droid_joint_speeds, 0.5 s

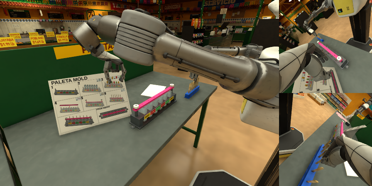R joints 33 85 -30 117 118 -69 -56, 494 -357 912, 0 0 -100, 0 100 0, 0, tips 17 43 135, 18 58 136, 7 47 81, -11 43 71. L joints 100 70 -89 72 146 -90 -84, 641 344 1087, 0 1 -100, 29 96 1, 41, tips 14 -22 134, 25 -79 136, 7 -80 135, -11 -43 71. Torso joints 660. Base. Camera 122 742 1328, 60 -67 -44, -75 -67 -1

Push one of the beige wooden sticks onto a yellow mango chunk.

[0.05, 0.04, 0.01, 0.01, 0.06, -0.03, 0.02, 1.00, 0.001, 0.014, -0.006, 0.003, -0.013, -0.006, 0.000, 0.000, -0.011, 0.000, 0.000, -0.008, -0.01, 0.00, 0.00, 0.01, 0.00, 0.01, 0.00, 0.60, 0.000, 0.000, 0.000, 0.000, 0.000, 0.000, 0.000, 0.000, 0.000, 0.000, 0.000, 0.000, 0.004, 0.000, 0.000, 0.000]
